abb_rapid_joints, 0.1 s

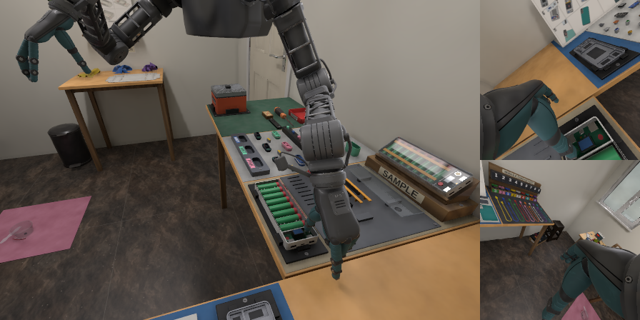R joints 49 18 -50 111 22 -104 54, 530 -35 312, 0 0 -100, 100 0 0, 96, tips 15 -12 123, 21 106 124, 4 106 125, -13 107 122. L joints -20 22 34 99 11 -66 35, 327 629 27, -5 -7 -100, -51 -85 9, 66, tips 14 9 123, 15 -99 125, 7 -43 74, -10 -40 65. Torso joints 456. Base. Camera 659 715 431, -61 -58 -53, -69 73 0
T_ROB_R: MoveAbsJ [49.0,18.1,-49.6,111.3,21.5,-104.4,54.3], vmax, fine, tool0;
T_ROB_R: g_MoveTo 96.0;
T_ROB_R: Set_thumb [14.9,-12.0,123.1];
T_ROB_R: Set_index [21.1,105.6,124.2];
T_ROB_R: Set_middle [3.9,106.3,125.3];
T_ROB_R: Set_ring [-12.5,106.7,121.6];
T_ROB_L: MoveAbsJ [-19.7,21.6,34.5,98.8,10.7,-66.1,34.6], vmax, fine, tool0;
T_ROB_L: g_MoveTo 65.6;
T_ROB_L: Set_thumb [14.4,9.3,123.3];
T_ROB_L: Set_index [15.0,-99.4,125.4];
T_ROB_L: Set_middle [6.5,-43.2,74.1];
T_ROB_L: Set_ring [-10.0,-40.3,65.5];
Set_torso [456.2];
Set_base [0.0,0.0,0.0];

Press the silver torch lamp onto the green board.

T_ROB_R: MoveAbsJ [49.2,18.0,-49.5,111.3,21.6,-104.6,54.3], vmax, fine, tool0;
T_ROB_L: MoveAbsJ [-23.4,20.5,36.0,104.6,10.4,-66.6,35.7], vmax, fine, tool0;
T_ROB_L: g_MoveTo 48.0;
T_ROB_L: Set_thumb [18.4,-8.7,126.3];
T_ROB_L: Set_index [15.1,-98.8,125.3];
T_ROB_L: Set_middle [6.6,-43.2,74.3];
T_ROB_L: Set_ring [-9.9,-40.3,65.6];
Set_torso [454.9];
Set_base [0.0,-0.1,0.0];
